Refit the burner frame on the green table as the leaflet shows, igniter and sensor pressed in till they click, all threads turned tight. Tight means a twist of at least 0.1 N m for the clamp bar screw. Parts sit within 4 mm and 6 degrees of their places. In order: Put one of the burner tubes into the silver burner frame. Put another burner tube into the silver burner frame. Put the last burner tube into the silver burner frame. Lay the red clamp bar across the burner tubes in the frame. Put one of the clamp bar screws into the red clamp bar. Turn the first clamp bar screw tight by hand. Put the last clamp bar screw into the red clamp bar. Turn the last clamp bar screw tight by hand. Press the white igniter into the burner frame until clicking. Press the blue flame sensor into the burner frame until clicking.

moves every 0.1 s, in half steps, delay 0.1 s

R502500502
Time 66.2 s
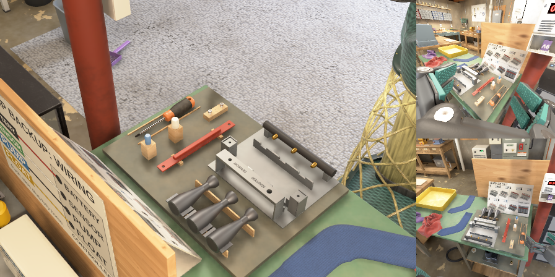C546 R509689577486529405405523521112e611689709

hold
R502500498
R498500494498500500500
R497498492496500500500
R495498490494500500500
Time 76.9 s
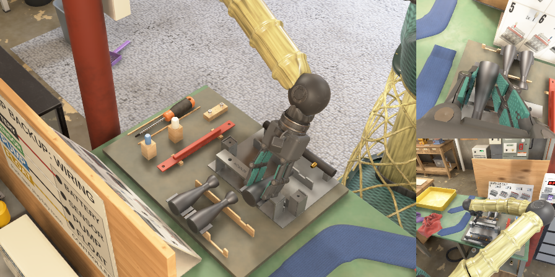C546 R537742447463587466433500574041e506656569

R571502564
R564504557
R541504537
R519502517
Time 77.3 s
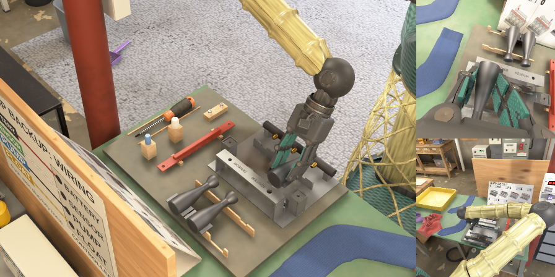C546 R551743460463587467433500574041e506656573

hold
R502500500500498500500
R502500500
hold
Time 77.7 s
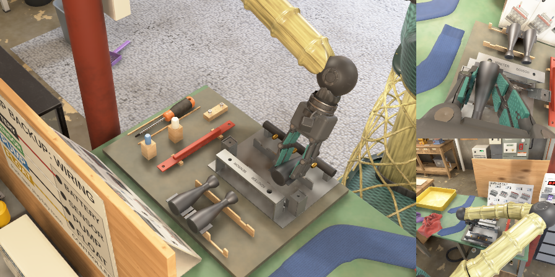C546 R552743461464587467432500573041e506655573

R502508502
R502542502
R504574504e492540473
R506564506
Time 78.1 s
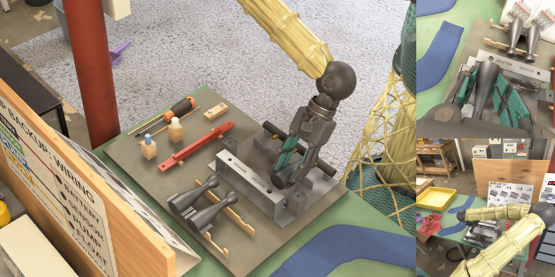C546 R552749461464587467432500574041e506657572

R506536506498500500500
R506522504
R506522502
R504516502
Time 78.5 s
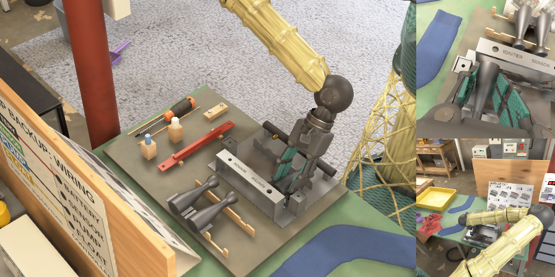C546 R553758462464587466432500574041e505663570

hold
hold
hold
R504500502500500500510
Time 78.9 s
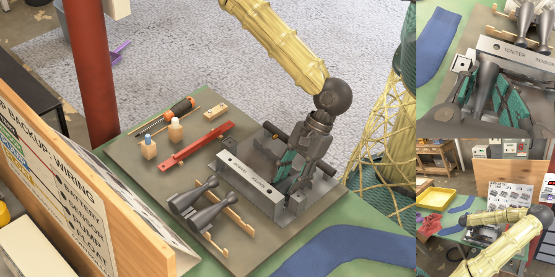C546 R553759462464587466432500573041e504664569

R504500502500502500503
R504478500
R502442498
R496430498
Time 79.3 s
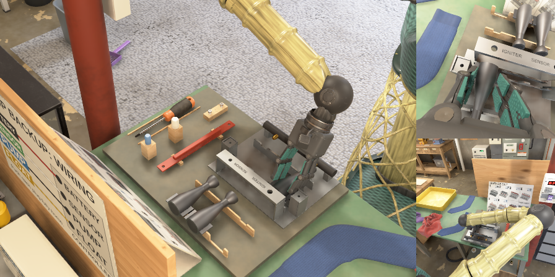C546 R553756462464587466433500574044e505663570

R486446495
R469468486502500500508
R450482476
R436494469
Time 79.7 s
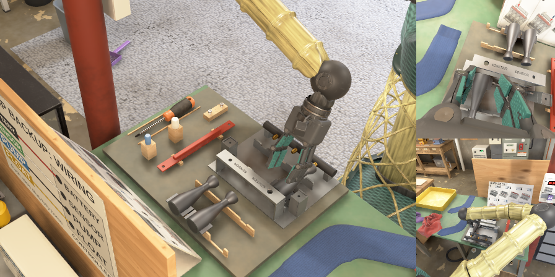C546 R548745459464587467433500574052e506657574

R422502464e496514502
R417508462
R413510461
R415510462
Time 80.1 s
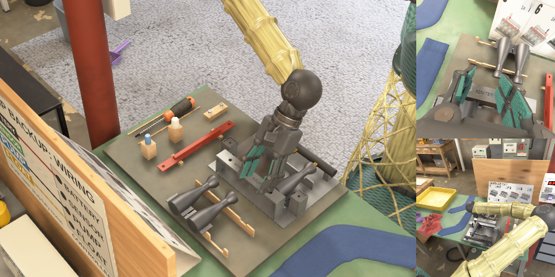C546 R530746451464587467433500574052e505658576

R415510462
R417508462500500500500
R420508464
R440508473
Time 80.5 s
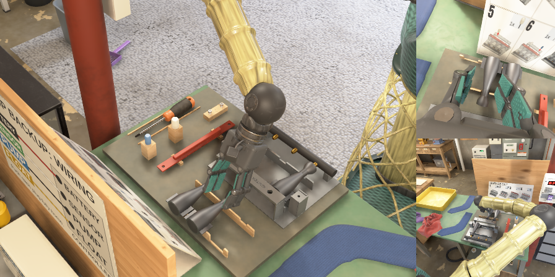C546 R510747442465588468433500574052e505659574

R469504486
R490500495
hold
hold
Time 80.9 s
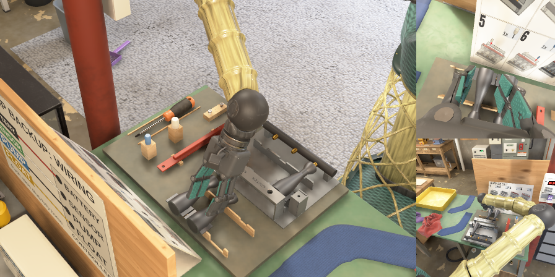C546 R504748439464588467433500574052e505660572

hold
R502540504e495528486
R504576506e494540477
R502568504498498500500e498526476
R502534502e499514482
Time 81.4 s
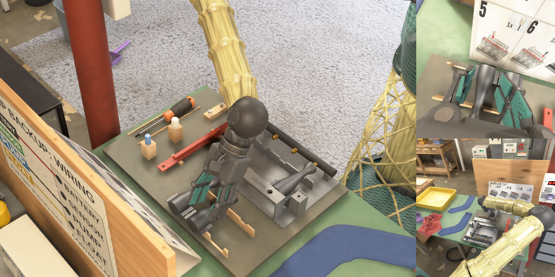C546 R504756439464588468433500574052e504664571

R504508502e499512488
Re501504484
hold
hold
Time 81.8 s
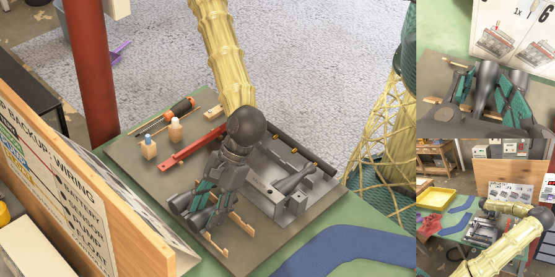C546 R504761440464587466432501573052e504666570

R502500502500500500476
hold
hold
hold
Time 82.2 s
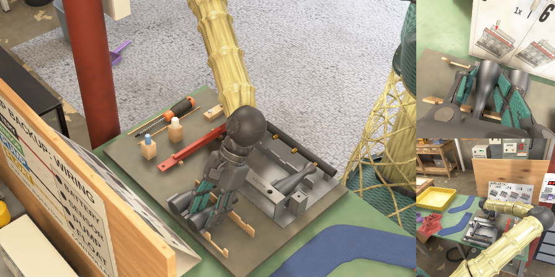C546 R504761439465587466432501573041e504665570

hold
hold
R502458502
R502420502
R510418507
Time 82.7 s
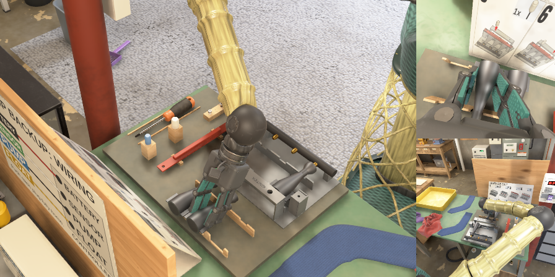C546 R504758440464587466432501573041e504664571

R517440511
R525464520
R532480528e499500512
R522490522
